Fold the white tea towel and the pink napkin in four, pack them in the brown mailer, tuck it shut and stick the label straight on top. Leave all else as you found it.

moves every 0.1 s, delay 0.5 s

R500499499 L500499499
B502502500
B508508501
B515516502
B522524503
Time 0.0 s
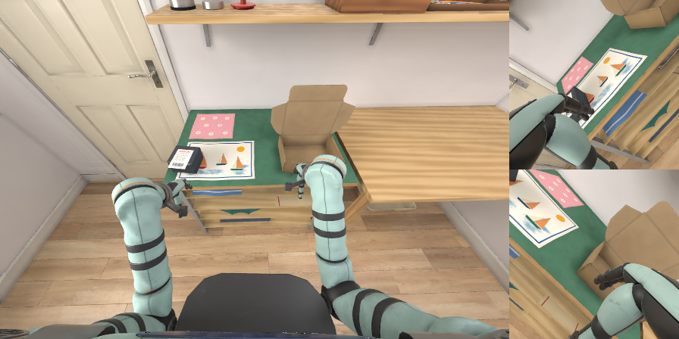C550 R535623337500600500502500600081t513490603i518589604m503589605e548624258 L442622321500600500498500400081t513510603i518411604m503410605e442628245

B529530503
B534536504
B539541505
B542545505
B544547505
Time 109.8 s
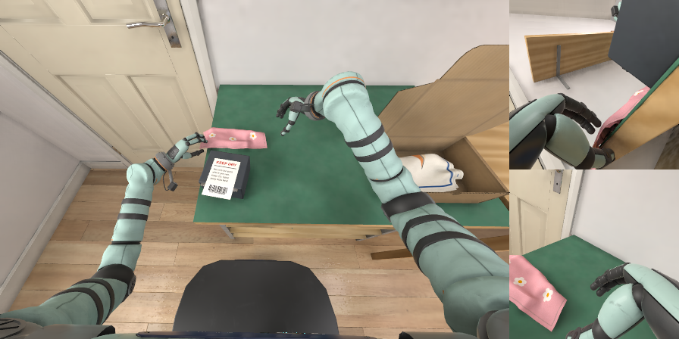C559 R518595348458591497493500600060t513502605i518575606m504575605e583596283 L451621347564553556460585465032t513483604i518439605m504439605e414620244

Lm500505500
Lt500496499i500503499m500502499
Lt501491498i500506498m500503499
Lt501487496i499509497m500504498
L500498499
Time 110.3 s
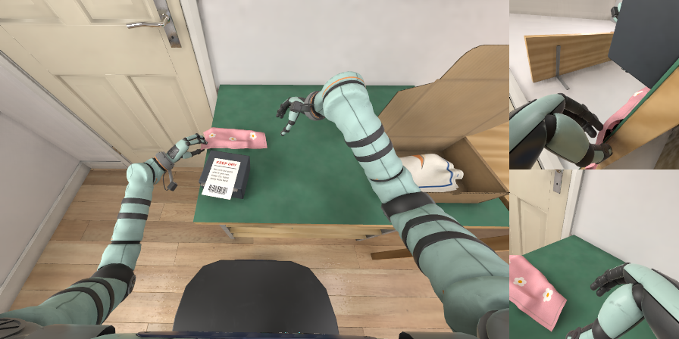C559 R518595348458591497493500600060t513502605i518575606m504575605e583596283 L451621347564553555460585465017t513476605i518446606m504446606e414620245

L500498498501499499500m500503499
Lt501494498i500505499
L500498499
Lt501493498i500506498m500502500
L500497499i500506498
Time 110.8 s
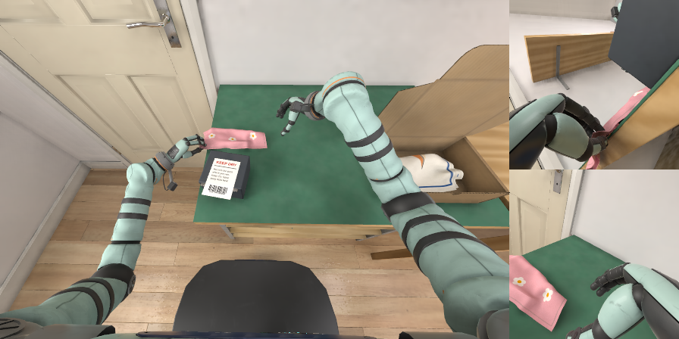C559 R518595348458591497493500600060t513502605i518575606m504575605e583596283 L451621347564553555460585465000t513465603i517454604m504452604e414620245

hold
Lt501492497i500507498m500502500
hold
hold
Lt501492497i499507497m500502499
hold
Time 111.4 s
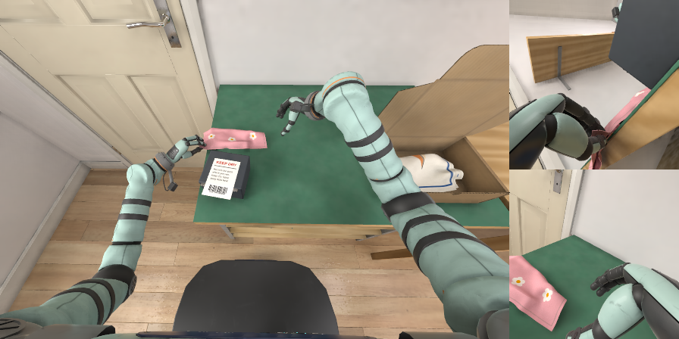C559 R518595348458591497493500600060t513502605i518575606m504575605e583596283 L451621347564552556461585466000t513465603i518454604m504455604e414621244

L501495500499500501500
L502482501497498503500
L503468502496496505500
L504460502495494505500
L506458502494494505500
L508459503492494505500e474480518
L510461504490494504500t502492497e485483524
L512462504488493503500e495486529
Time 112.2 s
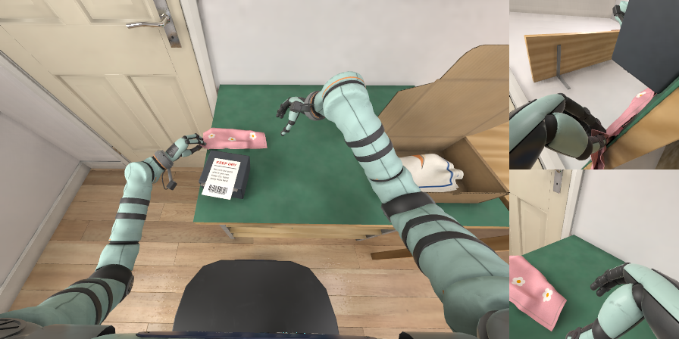C559 R518595348458591497493500600060t513502605i518575606m504575605e583596282 L452618347562555556459584463000t512464603i518455604m503456604e412620244

L513464505486492503500e502487534
L514464506486492503500
L514464506485492503500
L514463506485491502500
L514464506485491502500
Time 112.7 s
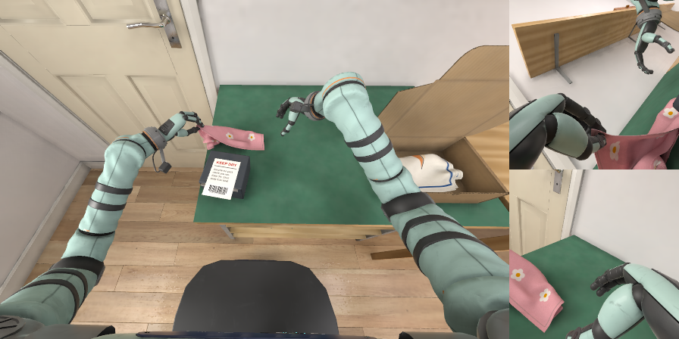C559 R518595348458591497493500600060t513502605i518575606m504575605e583596283 L455597350550568553456573447000t512464603i518455604m503456604e399611252

L514464506486492501500e510465542
L514464505486492500500e512464539
L514466505486491498500e512462534
L513466505486491497500e513461530
L513466505486491496500
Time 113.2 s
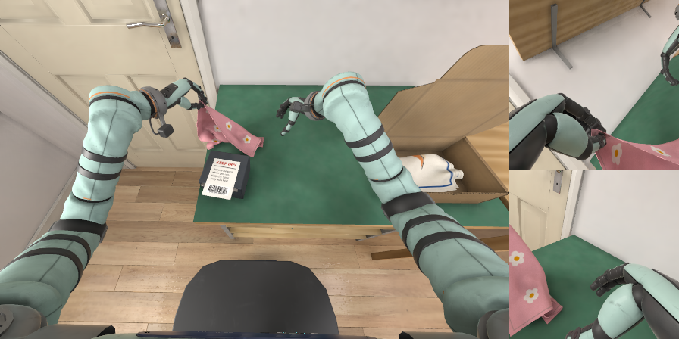C559 R518595348458591497493500600060t513502605i518575606m504575605e583596282 L462579353539584539463553424000t512464603i518455605m503456604e400599273

L512468505487491496500
L510473504490493497500
L508480502492495497500
L504488501496497498500
hold
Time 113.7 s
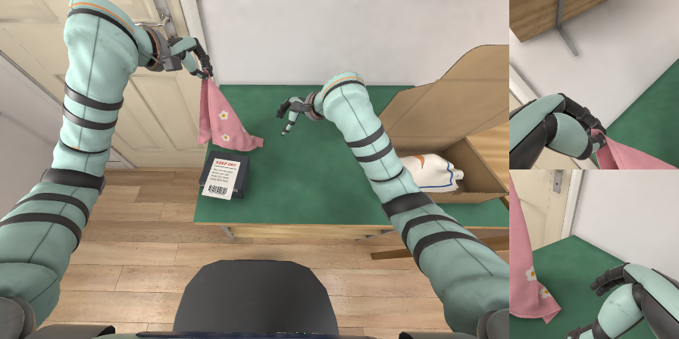C559 R518595348458591497493500600060t513502605i518575606m504575605e583596282 L469561356535591521477530407000t512464603i518455605m503456604e405579293

hold
hold
hold
hold
hold
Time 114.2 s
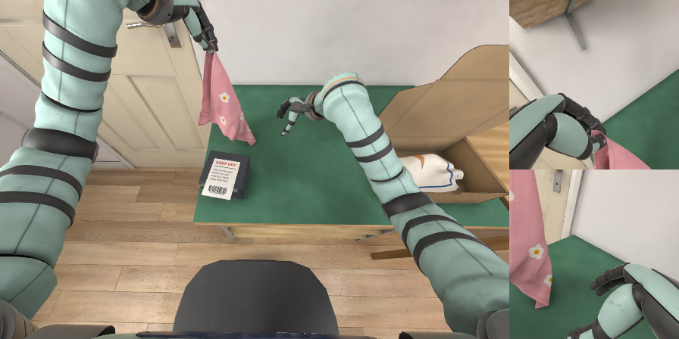C559 R518595348458591497493500600060t513502605i518575606m504575605e583596282 L474549358538592509490513401000t512464603i518455605m503456604e410563301

hold
hold
hold
hold
hold
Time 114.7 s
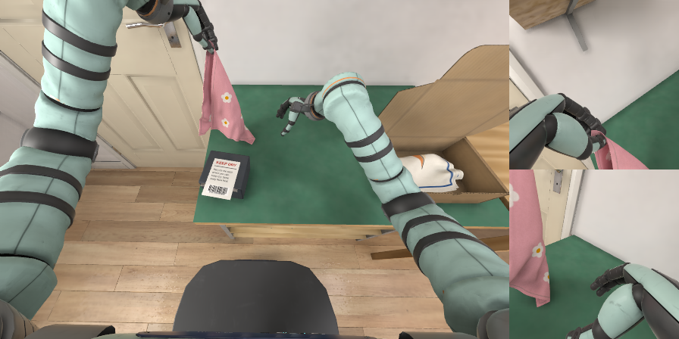C559 R518595348458591497493500600060t513502605i518575606m504575605e583596282 L474549358538592509490514401000t512464603i518455605m503456604e410563301

hold
hold
hold
hold
hold
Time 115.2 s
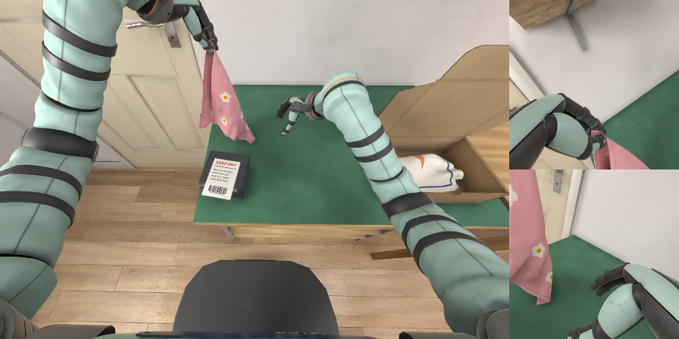C559 R518595348458591497493500600060t513502605i518575606m504575605e583596282 L474549358538592509490514401000t512464603i518455605m503456604e410563301

hold
hold
hold
hold
hold
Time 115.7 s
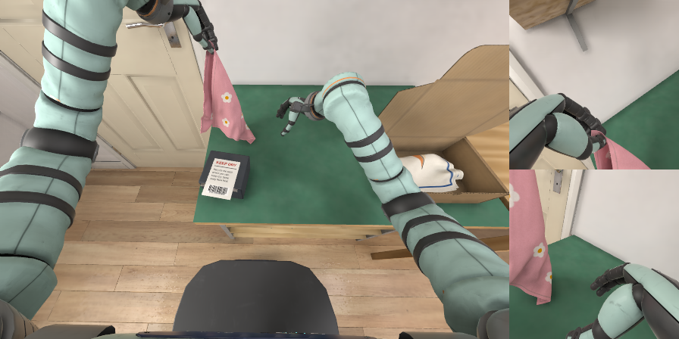C559 R518595348458591497493500600060t513502605i518575606m504575605e583596282 L474549358538592509490514401000t512464603i518455605m503456604e410563301

hold
hold
R501498498501501501500 L501497498499499500500
R505497493502506504500t500505500i500496500m500495500 L509490498497494501500
R509496489503512507500 L518482497495489503500
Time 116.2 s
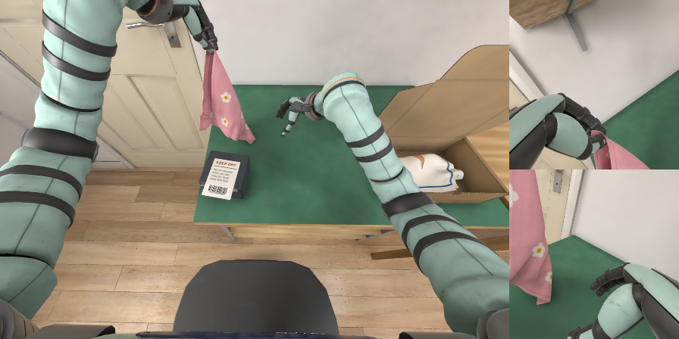C559 R518595348458591497493500600060t513502605i518575606m504575605e583596282 L474549358538592509490514401000t512464603i518455605m503456604e410563301

R512495487503514509500i500496500m500495500 L523478496494486503500
R512496486504514509500t500504500i500496500m500496500 L524479496494486503500
R510496487504515509500t500501500i500499500m500499500 L524481496494486503500
R509496487503515509500t500507500i500496500m500497500 L524483496493485502500e530468506
R509497487503514508500t499500500i500500499m500499500 L524486496493484501500
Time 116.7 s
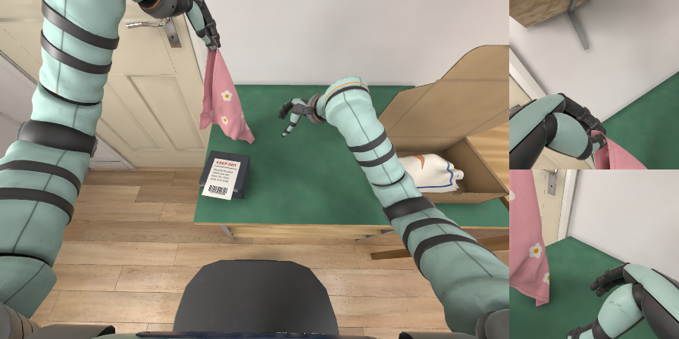C559 R519595346454589502500498600056t513504605i518573606m504573605e585597280 L477546358537593508496510401000t512464603i518455605m503456604e412560302

R509496487504514509500t500506500i500496500m500497500 L526490496494484500500
R509496487504515509500t500499500i501500500m500500499 L526492495494485500500
R509496487504515509500i500500501 L525493495494485500500
R509496487504514508500t500499500i500501500m500501500 L522493496495486500500
R509496487503514508500 L518494496496488500500e523478493
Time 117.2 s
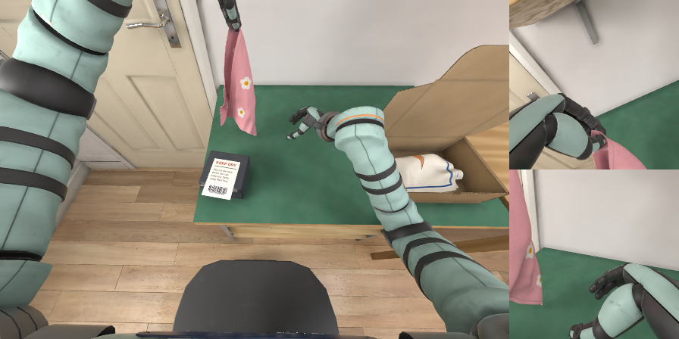C559 R525593341443579522528494596046t513510605i518569606m504568606e586606270 L489537357530595505523498403000t512464603i518455604m503456604e424540307

R508496487503514509500 L510496497
R508496487504515509500 L502498498500498499500
R507496488504515508500
R506496489503513508500e489508485
R504497492502508505500e495504492
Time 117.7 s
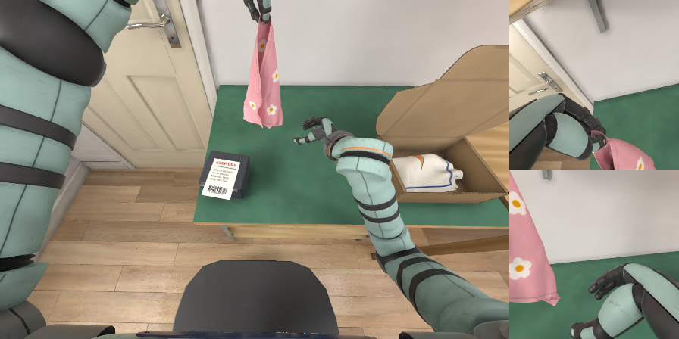C559 R530591335440566544555494583045t513511605i518568606m504568605e582615258 L503534355528596502550487414000t512464603i518455604m503456604e440524306

L500498498
hold
hold
hold
hold
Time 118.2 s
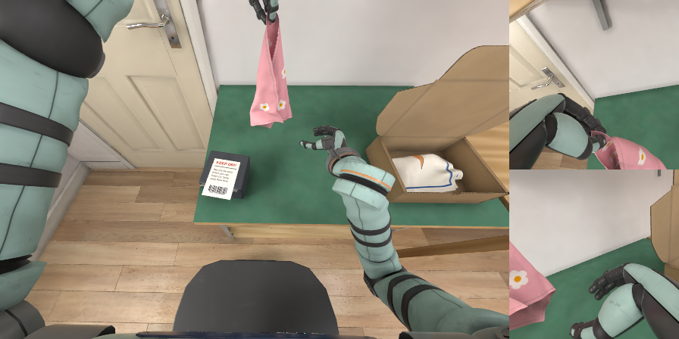C559 R535589329444553563575500566045t513511605i518568605m504568605e575621247 L505534355529596502553486416000t512464603i518455604m503456604e444521305

R498499499
L498499498
hold
R499498499
hold
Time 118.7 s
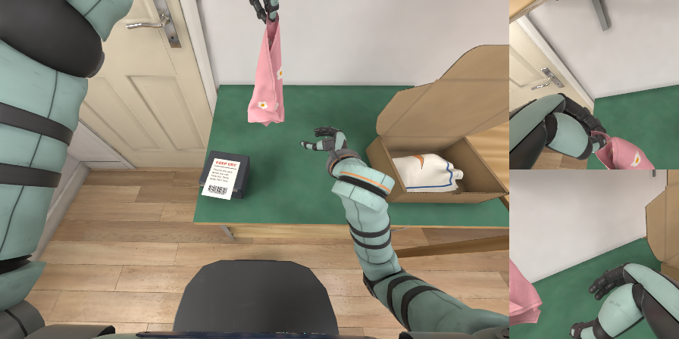C559 R535589329444553564575500566045t513511605i518568605m504568605e574621246 L505534355529596502553486416000t512464603i518455604m503456604e444521305

hold
hold
hold
hold
hold
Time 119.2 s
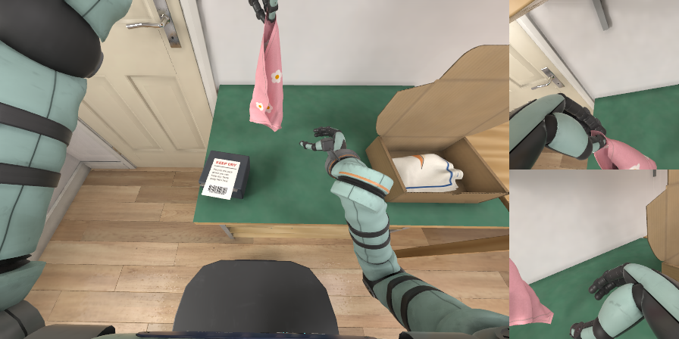C559 R534589329444553564575500566045t513511605i518568605m504568605e574621247 L504534355529596502553486416000t512464603i518455604m503456604e443521305

hold
hold
hold
hold
hold
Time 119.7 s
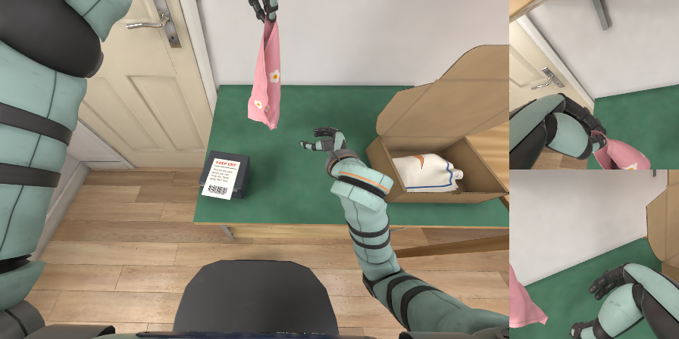C559 R534589329444553564575500566045t513511605i518568605m504568605e574621247 L505534355529596502553486416000t512464603i518455604m503456604e443521305

hold
hold
hold
hold
hold
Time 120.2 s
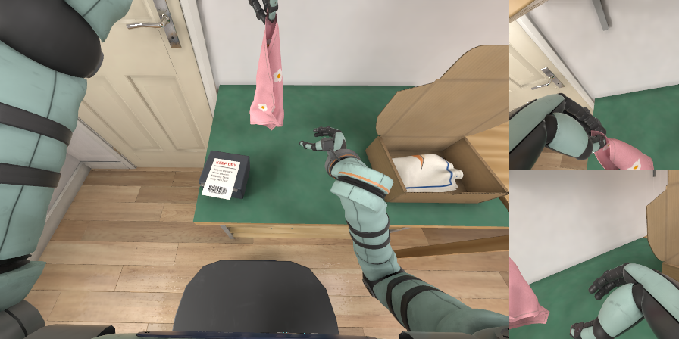C559 R534589329444553564575500566045t513511605i518568605m504568605e574621247 L505534355529596502553486416000t512464603i518455604m503456604e443521305

hold
hold
hold
hold
hold
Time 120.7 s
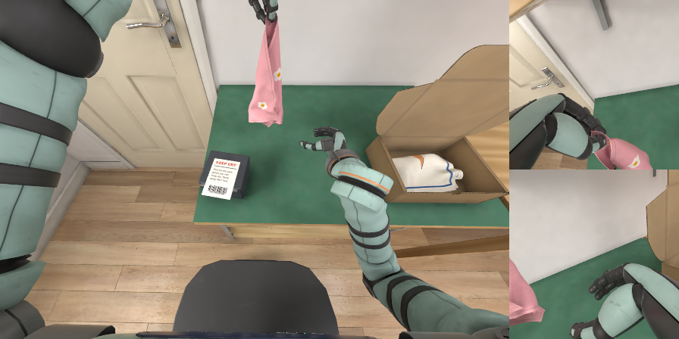C559 R534589329444553564575500566045t513511605i518568605m504568605e574621247 L505534355529596502553486416000t512464603i518455604m503456604e443521305

hold
hold
hold
hold
hold
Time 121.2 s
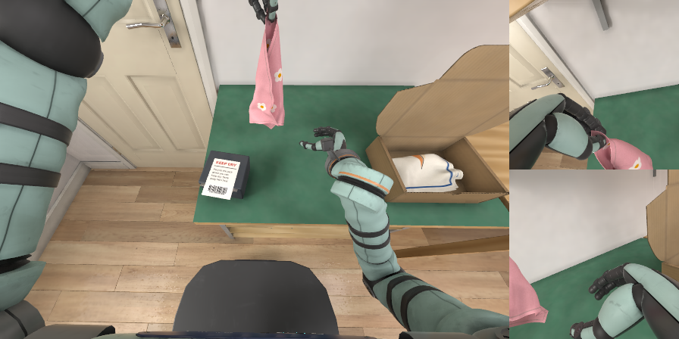C559 R534589329444553564575500566045t513511605i518568605m504568605e574621247 L505534355529596502553486416000t512464603i518455604m503456604e443521305

hold
hold
hold
hold
hold
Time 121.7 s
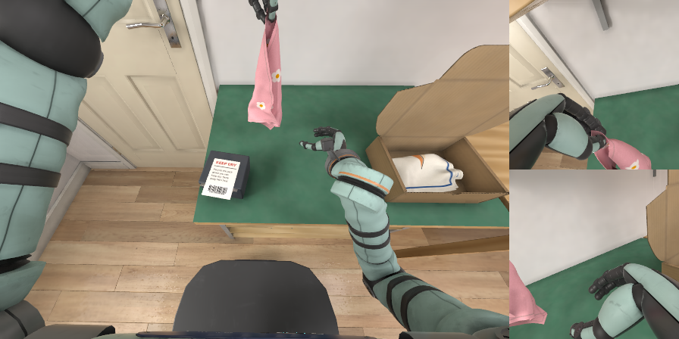C559 R534589329444553564575500566045t513511605i518568605m504568605e574621247 L505534355529596502553486416000t512464603i518455604m503456604e443521305

hold
hold
hold
hold
hold
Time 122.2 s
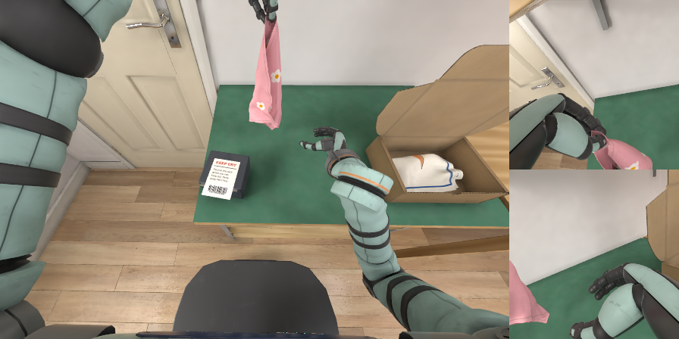C559 R534589329444553564575500566045t513511605i518568605m504568605e574621247 L505534355529596502553486416000t512464603i518455604m503456604e443521305

hold
hold
hold
hold
R492497502507498503500t500501500i500499500m500499500
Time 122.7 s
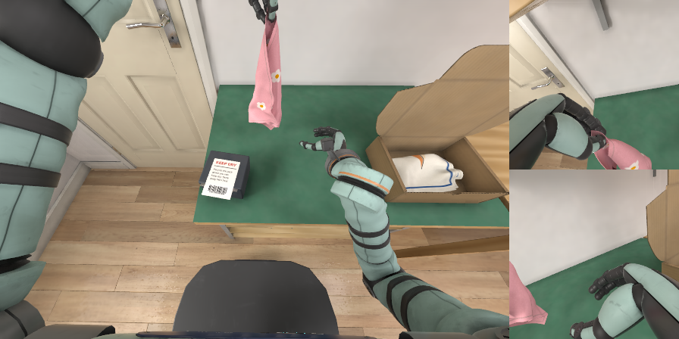C559 R534589329444553564575500566045t513511605i518568605m504568605e574621247 L505534355529596502553486416000t512464603i518455604m503456604e443521305

R485495503514495505500t500505500i500493500m500495500
R483495503516493506500i500495500
R483495503516493506500t500505500i500495500m500495500
R482495503516494506500t500505500i500495500m500495500e514497495
R482496504516494506500t500504500i500495500m500495500
R482496505517493506500t500501500i500499500m500499500
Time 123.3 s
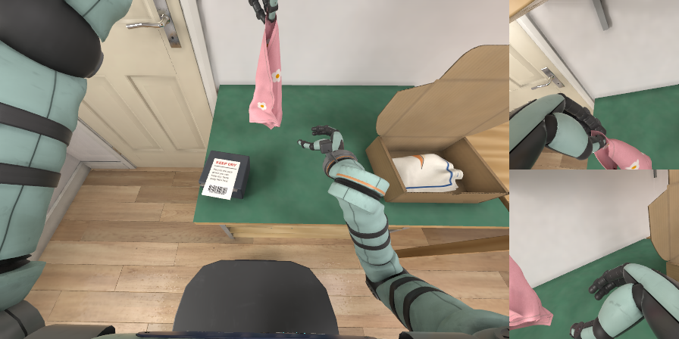C559 R532588330442547566574497567044t513511605i518568605m504568605e575621246 L505534355529596502553486416000t512464603i518455604m503456604e443521305

R482496506516493506500t500505499i500496499m500498499
R480498510510495504500t500502500i500499500m500499500
R478499514t500504499i500497499
R479499515t501509498i500494499m500497500e483501518
R483500513t500499500i500501500m500499500e486499516
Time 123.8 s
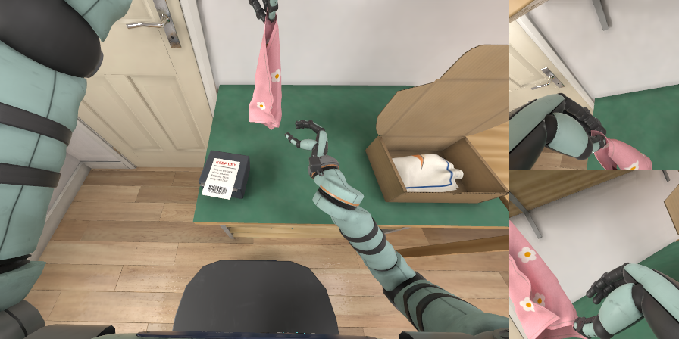C559 R522585333430519569567484573029t513518605i518559605m504560605e583620242 L505534355529596502553486416000t512464603i518455604m503456604e443521305

R491499506t500498501e492499509
Re498500504
R500498499
hold
R499499499
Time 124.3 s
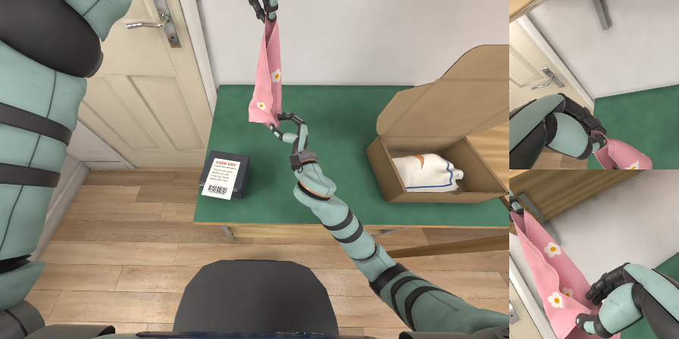C559 R511585340425507566564478574019t513525603i518554604m504557605e576621246 L505534355529596502553486416000t512464603i518455604m503456604e443521305

hold
hold
hold
hold
hold
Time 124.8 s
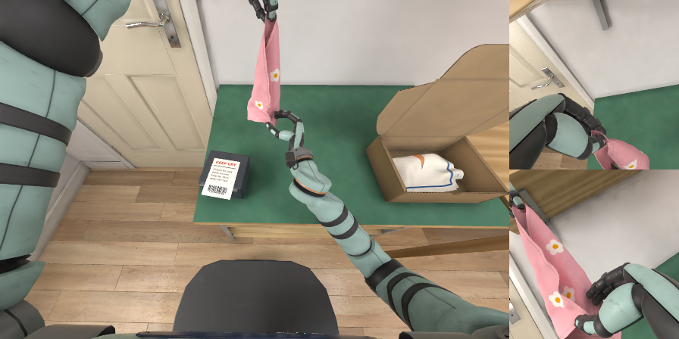C559 R510585341425508566564478574025t513521605i518558605m504558605e574621248 L504533355529596502553486416000t512464603i518455604m503456604e443520304

hold
hold
hold
hold
hold
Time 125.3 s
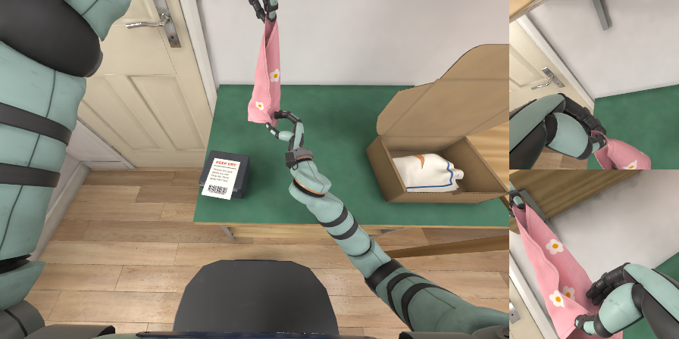C559 R510585341425508566564478574025t513521605i518558605m504558605e574621248 L505534355529596502553486416000t512464603i518455604m503456604e443521304

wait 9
Rt500506500i500496500m500495500
R500499499
Rt500506500i500496500
Ri500496500m500496500
Ri500501500m499500500
Rt500507498i500497499m500498499
Rt501512496i500494498m500496499
Rt501514495i499491497m500495498
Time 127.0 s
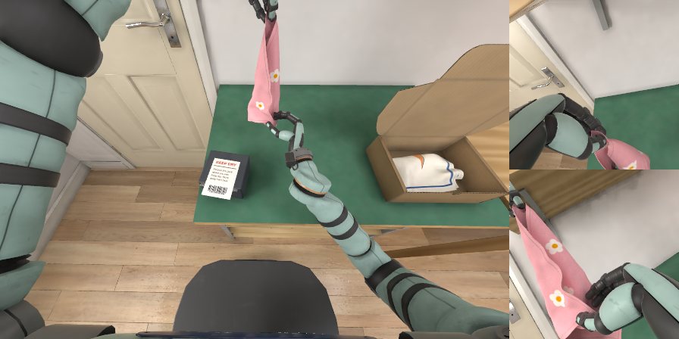C559 R510585341425508566564478574016t513525605i518555605m504554605e574621248 L505534355529596502553486416000t512464603i518455604m503456604e443521304

Rt500495501i500499501m500500501
Rt500497501i500503501m500501500
Rt500502500i500499500m500499500
Rt501510497i500495498m500497499
R500498498500501499500
R500498499500500500500t499498502i500500501m500497501
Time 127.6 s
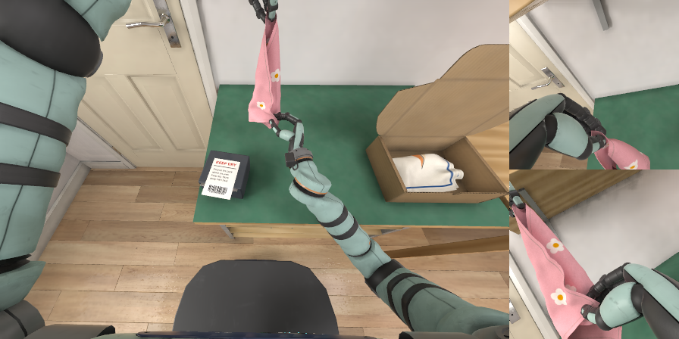C559 R510585341425508566564478574000t514537602i518548603m504549604e574621248 L505534355529596502553486416000t512464603i518455604m503456604e443521304

Rt499493502i500504501
Ri500504501m500497501
R499499499m500496500
Rm500495500
Rm500495500
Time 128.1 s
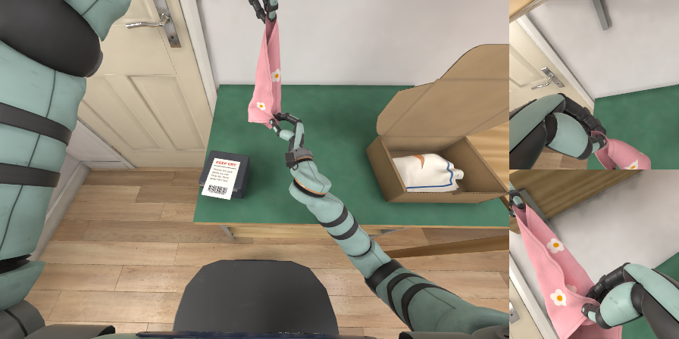C559 R510585340426508567564478574000t514537602i518548604m503548604e574621248 L505534355529596502553486416000t512464603i518455604m503456604e443521304

Rm500495500
Rt501505499i500498499m500500499
Rt501510497i500494498m500499498
Rt502514495i499491497m500498497
hold
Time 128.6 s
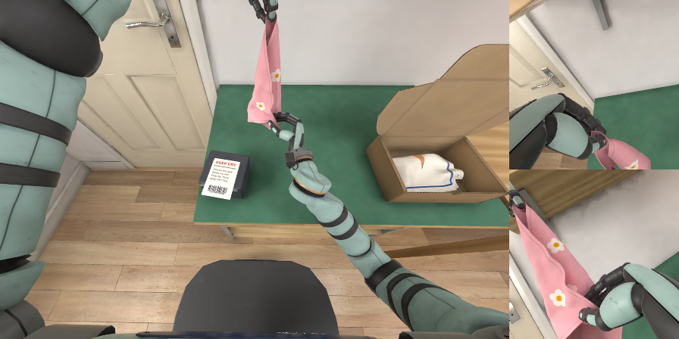C559 R510585341425508566564478574005t512530604i518552605m503543605e574621248 L505534355529596502553486416000t512464603i518455604m503456604e443521304

Ri500496499
Rm501497499
Ri500496499
hold
hold
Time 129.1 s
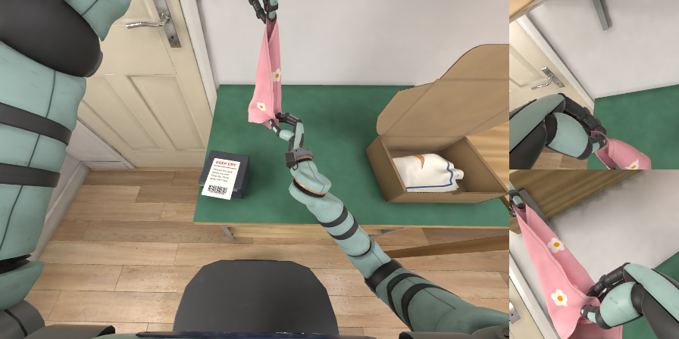C559 R510585341425508566564478574000t514536603i518548603m503540604e574621248 L505534355529596502553486416000t512464603i518455604m503456604e443521304

hold
Rt500508497
hold
hold
hold
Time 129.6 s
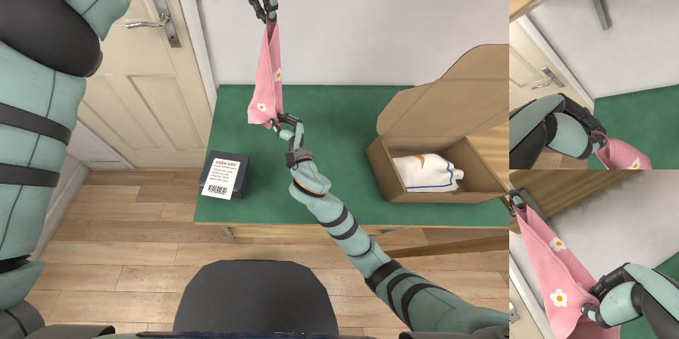C559 R510585341425508566564478574000t514537602i518547604m504540604e574621248 L505534355529596502553486416000t512464603i518455604m503456604e443521304

hold
R500498499
hold
hold
hold
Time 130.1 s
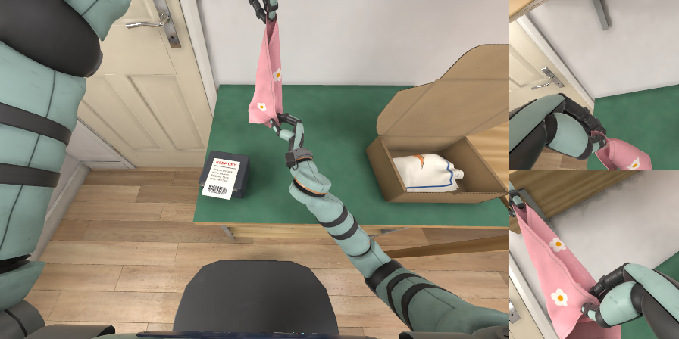C559 R510585341425508566564478574000t514537603i518547604m504540604e574621248 L505534355529596502553486416000t512464603i518455604m503456604e443521304

hold
hold
hold
hold
hold
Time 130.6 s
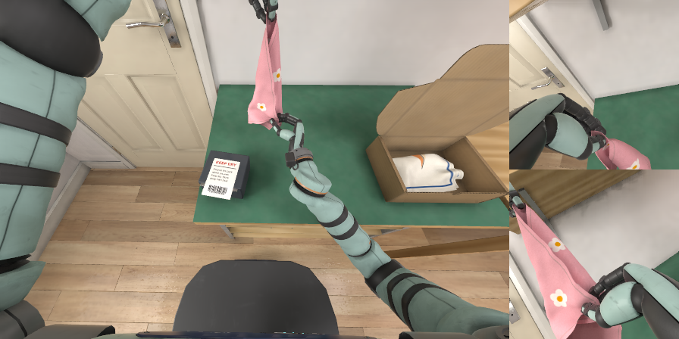C559 R510585341425508566564478574000t514537603i518547604m504540604e574621248 L505534355529596502553486416000t512464603i518455604m503456604e443521304

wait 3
R499493499499499496500 L489498497497495495500
R499488499497497492500 L480498496493490490500e478492498
R498486500497496490500 L476498496492488489500e474490496
R498485500497496490500 L475498496492488489500e473494496
R498485499496496491500 L476498495492489488500e473495496
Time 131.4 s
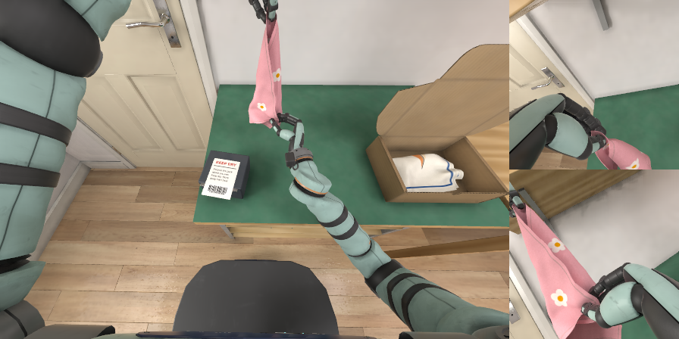C559 R510585341425508566564478574000t514537603i518547604m504540604e574621248 L505534355529596502553486416000t512464603i518455604m503456604e443521304

R498485500496496491500 L477497496492489488500
R498485499497496491500 L477497495492488489500
R499487499497496491500 L477500495491488489500
R499486501496496491500 L477499496492489489500
R498486501496496491500 L477498496492489489500
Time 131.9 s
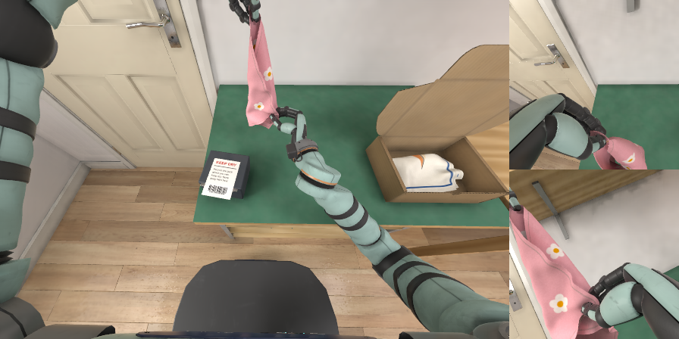C559 R510581341424521562556474578000t514537603i518547604m504540604e580616256 L496533353544590498562468428000t512464603i518455604m503456604e432517303

R498486500497497491500 L477498495492488489500
R498486499497497491500 L478499495492488489500
R498487500496496490500e503483523 L478501494492489488500e476494485
R499488500496496491500e503481523 L479503495492489488500
R498487500497496491500 L480503495492489489500
